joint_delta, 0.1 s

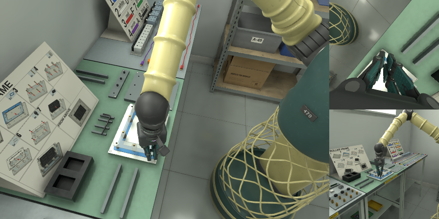R joints 129 20 37 104 126 51 151, 730 -83 926, -1 0 -100, 99 -14 -1, 8. Torso joints 605. Base. Camera 843 234 1568, -26 -57 -77, -94 34 6

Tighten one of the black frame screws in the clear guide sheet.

R499499500499500500500514 B500500500
